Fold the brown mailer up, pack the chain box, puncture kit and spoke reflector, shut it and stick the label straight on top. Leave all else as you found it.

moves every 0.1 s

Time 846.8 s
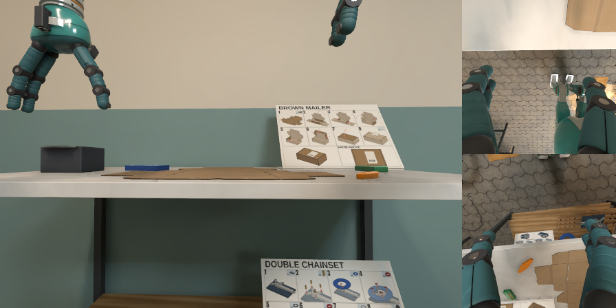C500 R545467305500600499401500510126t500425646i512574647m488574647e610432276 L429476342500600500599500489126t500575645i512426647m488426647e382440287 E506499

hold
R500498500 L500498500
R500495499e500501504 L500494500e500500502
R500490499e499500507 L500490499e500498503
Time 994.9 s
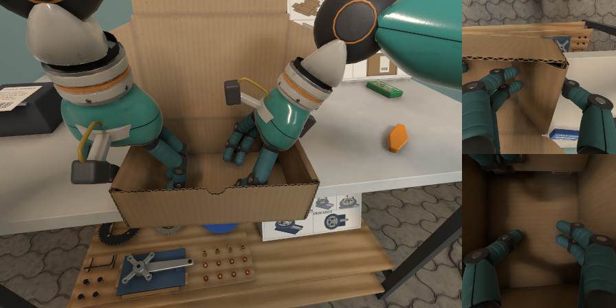C540 R500561314452588504493492599049t500466645i512533647m488533647e592513274 L469555304496598520400497495050t500533645i512463646m488467646e406510258 E492539

L493510500t500495500i500505500m500505500
Rt500494502 L492507500500500501500m500505500
L491504500499500502500i500505500m500506500
L493501500499500501500t500496499i500505499m500506499
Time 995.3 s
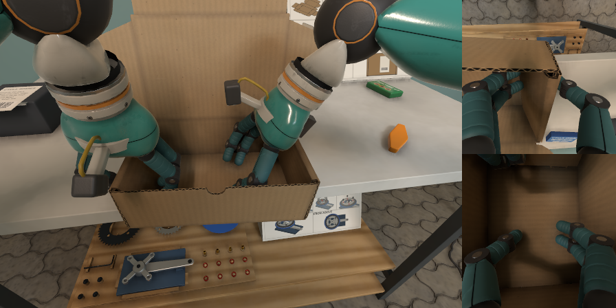C540 R500561314452588504493492599049t500466645i512533647m488533647e593513274 L466558304493598520400494494043t500528645i512466646m488470646e405510257 E492539

L496499500500500498500t500496499m500507499
L497499501501501496500i500504499
L498499501500501495500t500498500i500504500m500507499
L498499501500501495500t500498500
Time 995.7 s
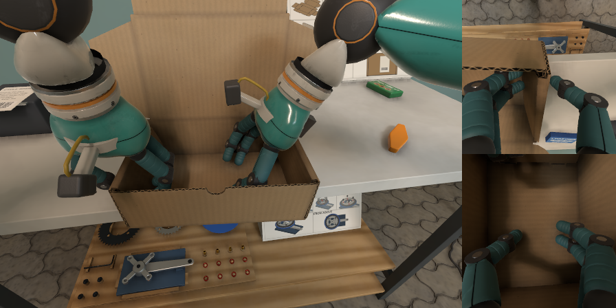C540 R500561314452588504493492599049t500466645i512533647m488533647e593513274 L465557304497598521400499495037t500525644i512470646m488472646e402510255 E492539

L499499501500501495500t500497500i500504500m500507499
L498499500500501495500t500496500i500505500m500508499
L499499501500501495500t500496499i500506499m500509499
L499499501t500495499i500506499m500510498
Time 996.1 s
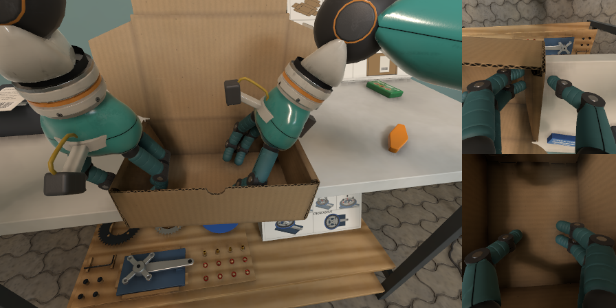C540 R500561314452587504493492599049t500466646i512533647m488533647e592513274 L465557304505598521400505496030t500521644i512473646m488475647e399511253 E492539

Lt500494499i500507499m500510498
Rt500495501 Lt500494499i500507499m500510498
Lt500494498i500508498m500511497
L498502501t500494498i500508498m500512497
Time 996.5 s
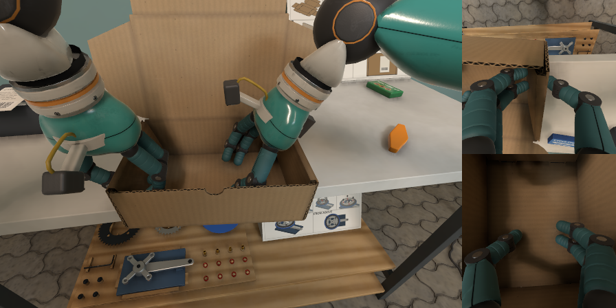C540 R499561314452587504493492599050t500466645i512533647m488533647e592513274 L465557304505598521400506496021t500515643i512477646m488479646e399511253 E492539

L498505501t500493498i500509498m500512497
L498505500t500492497m500513496
L498505500500500500500t500492497i500509498
Lt500491497i500510498m500514496
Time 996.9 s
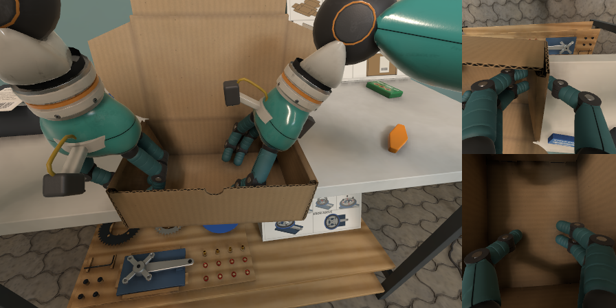C540 R499561314452587504493492599049t500466645i512533647m488533647e592513274 L465557304506597521400507497019t500515643i512478645m488479646e399511252 E492539

Lt500490496
Li500511497m500515496
Rt500495502 L498503500t500489496
L498501500t500488495i500512497m500516495
L498499501
L498497501t500487494i500513496m500517494
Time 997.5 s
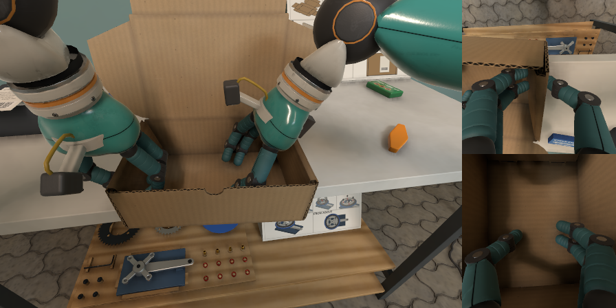C540 R499561314451587504493492599049t500467646i512533647m488533647e592513274 L465557304506598521400507497019t500515643i512478646m488480646e399511252 E492539

L498497501t500486494i500514496m500518494
Rt500495501 L499497501t500484493i500516495m500520493
L499497501
Lt500482491i500517494m500521492
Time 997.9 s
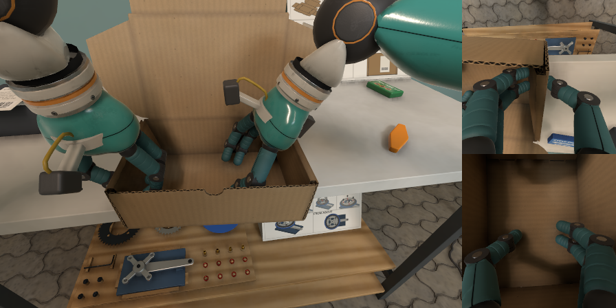C540 R499561314451587504493492599050t500466646i512533647m488533646e592513274 L465556304506598521400507497017t500514643i512480646m488481646e399511252 E492539

Rt500496501 Lt500481490
Lt500480490i500516494m500520492
L500499501t500479490m500519493
L501501501
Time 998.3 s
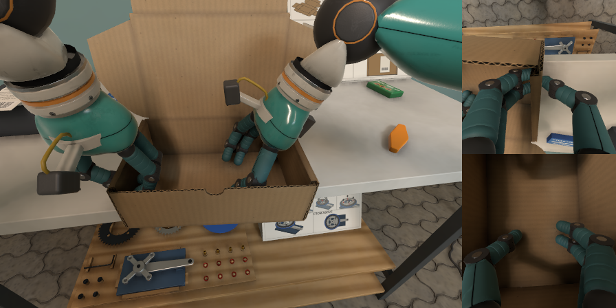C540 R500561314452587504493492599050t500466645i512533647m488533646e593513274 L465557304505598521400506496004t500510642i512488643m488489645e399511252 E492539

L502502500t500481490i500509498
L503503500t500480489i500509497m500516494
Rt500497501
hold
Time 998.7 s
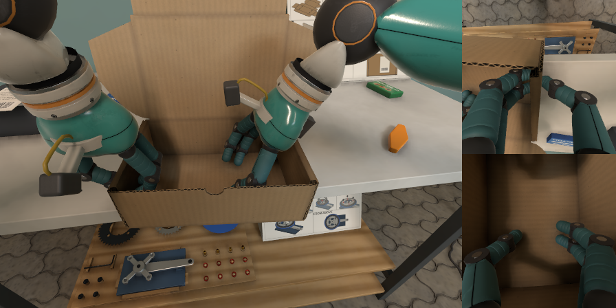C540 R500562314452587504493492599049t500466645i512533647m488533646e593513274 L465557304505598521400506496004t500510642i512489644m488489645e399511252 E492539

L502503500
hold
R502509499t500498501i500498500m500498500
R503501499t500501501 L503504500499499502500
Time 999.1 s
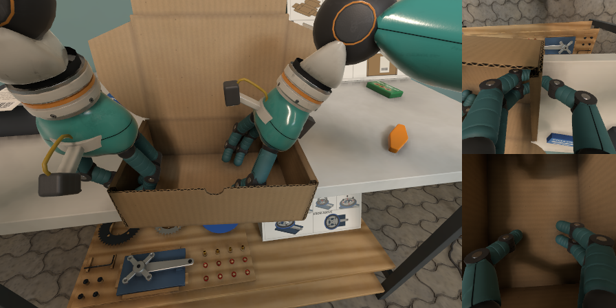C540 R500561313452588504493492599048t500467645i512532647m488532647e593513274 L465557304505598521400506496004t500509642i512489644m488489645e399511252 E492539

R504489499502501499500t500512498i500490498m500490498 L503504500499499506500
R502476501502501504500t500522494i500482496m500482496 L503504500499499506500
R498466502500501511500t500527490i500479494m500479494
R495472502497500514500t500497502i500502502m500502502
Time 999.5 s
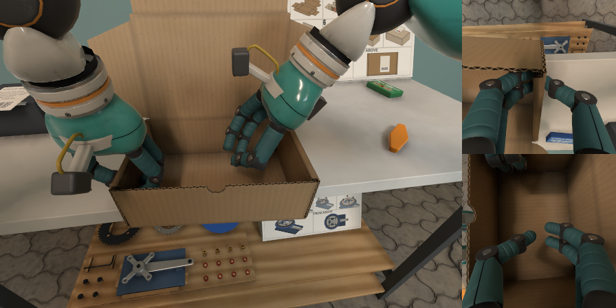C540 R499551314444583505496491600007t500490639i512514642m488514642e596512274 L465557304499598521400500495004t500509642i512489644m488489645e401510254 E492539

R496486502497499509500t500494506i500502504m500502504
Rt500494506i500502504m500502504
R500501501500500501500i500497501m500497501
R500501500t500501500
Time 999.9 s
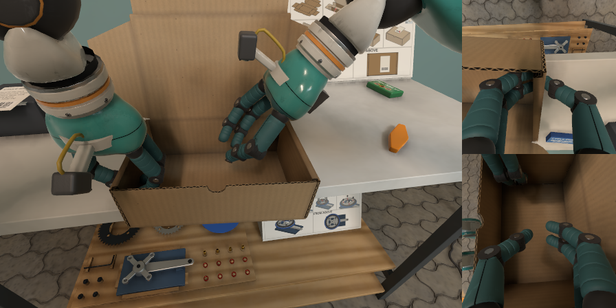C540 R499549314439579503496493600018t500483646i512517647m488518647e597512273 L465557304499598521400500495004t500509642i512488644m488489645e401510254 E492539

Rt500511496i500491497m500491497
R500500500t500519492i500485495m500485495 L500500500500500500500
Rt500520490i500484493m500484493
Rt500513493i500488495m500488495
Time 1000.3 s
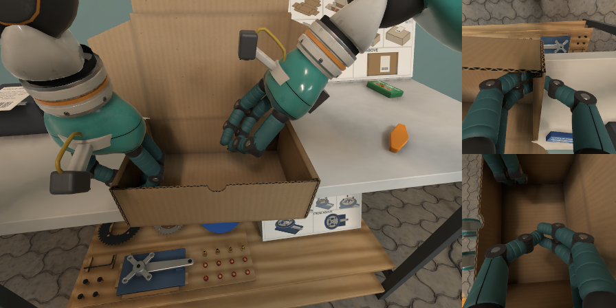C540 R499548314439579503496493600000t500498639i512506643m488506643e597512273 L465557304500598521400501495004t500509642i512488644m488489645e401510254 E492539

Rt500507497i500493497m500493497
hold
R499500501500500501500t500486506i500510504m500510504 Lt500482490i500507498m500515493
R493491503498500507500t500486506m500510504 L500504499t500487494i500503500m500511496
R486481505495500514500t500494505i500503503m500504503 L501506499499499501500t500486493i500504499m500512495
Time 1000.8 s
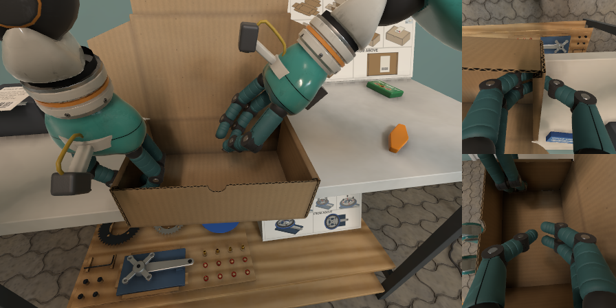C540 R496545315434575502496494600007t500488644i512512646m488512646e597512273 L465557304499598521400501495004t500509643i512488644m488489646e401510254 E492539

R481481504493500518500t500501502m500498502 Lt500483491i500506498m500514494
R478487504492501519500t500504501 Lt500481489i500509497m500516493
R472492504491503518500t500505500i500496500m500495500 L500505499t500480489m500517493
R467495503491505517500t500505500i500496501m500494500
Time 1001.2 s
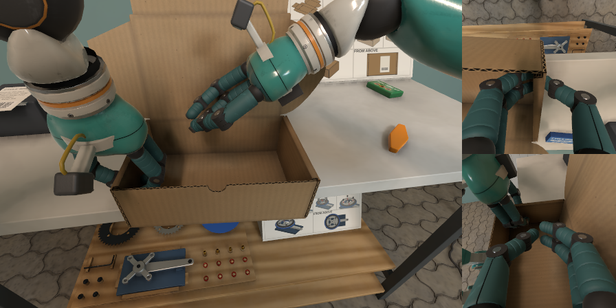C540 R485539317416555496499506600000t500493646i512508646m488508647e591518271 L465557304499598521400500495004t500509642i512488644m488489645e402510255 E492539

R463498502490507516500i500496501
R462498503489508515500t500503499i500498499m500497499
R461497502489508514500t500508496i500494497m500493497
R462499502489508514500t500512494i500490495m500490495
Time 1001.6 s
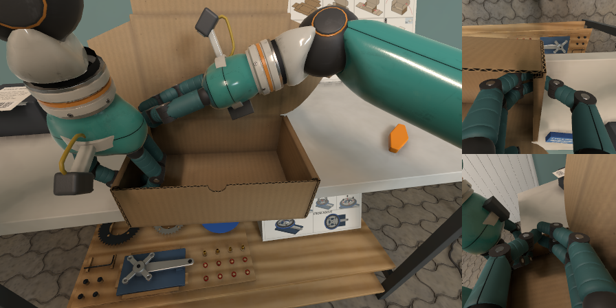C540 R469537317406535499507522597000t500496645i512505646m488504646e579526268 L465557304499598521400500495004t500509642i512488644m488489645e402510255 E492539

R465501502489509514500t500520488i500484492m500483491
R469504501489509513500t500513493i500490495m500489495
R481508501493506509500t500506497i500496498m500495498
R492513501497503504500t500501500i500499500m500499500
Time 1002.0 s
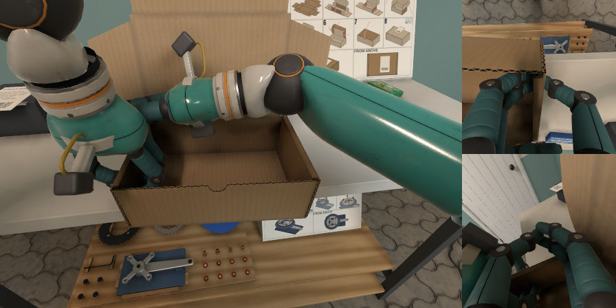C540 R458539318402520505512536592000t500498644i512504646m488503646e568532263 L465557304499598521400500495004t500509642i512488644m488489645e402510255 E492539

R499510501499501501500t500499500i500501500m500501500
Rt500499500
hold
R500502500t500501499i500499500m500499499
hold
Rm500499500
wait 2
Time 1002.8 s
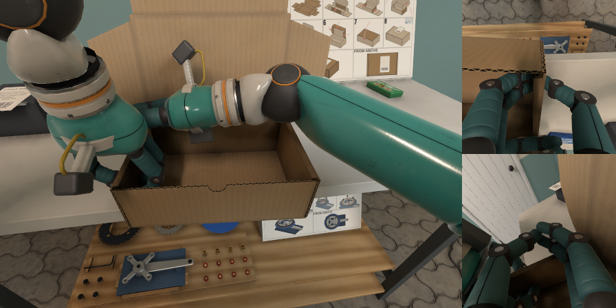C540 R458541318402519506512537592000t500496644i512505646m488504646e567533262 L465557304499598521400500495004t500509642i512488644m488489645e402510255 E492539

R502490500500499500500t500499500i500501500m500502500 Lt500482490i500507498m500516493
R508480500501498499500t500487501i500512501m500513501 Lt500484492i500505499m500514495
R525481499505496498500t500477502i500519501m500523501 Lt500486492i500504499m500512495
R543490498509494496500t500474501i500523501m500526501 Lt500487493i500503499
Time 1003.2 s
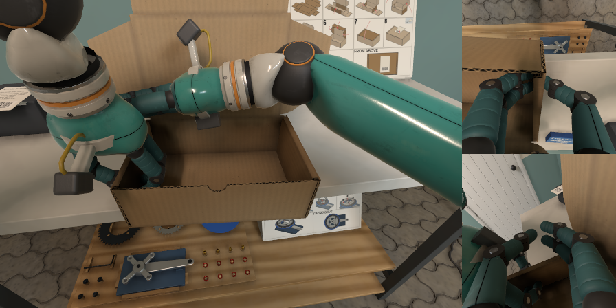C540 R463535318402521503510534594013t500484646i512514647m488514647e572532263 L465557304499598521400500495004t500509642i512488645m488488645e402510255 E492539

R552496498511493495500t500480500i500521500m500521500 Lt500488494m500511496
R554498497511493494500 Li500502499
R554499497511493494500m500505499 Li500502500m500510496
R554499497511493495500 Lm500510497
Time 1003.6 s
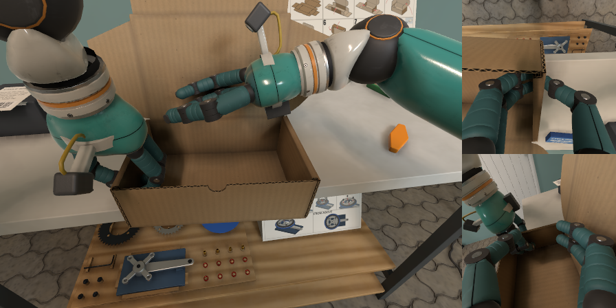C540 R485534316404529498503517599052t500465646i512534647m488534647e588528261 L465557304499598521400500495004t500509642i512487645m488488645e402510255 E492539

R553499497511493495500
R552499497511492494500t500496500i500504500m500504500 L501505500
R543498498511490493500t500488500i500512500m500512500 L505505509499499500500
R532496499512488492500t500481500i500519500m500519500 L510505519499498500500
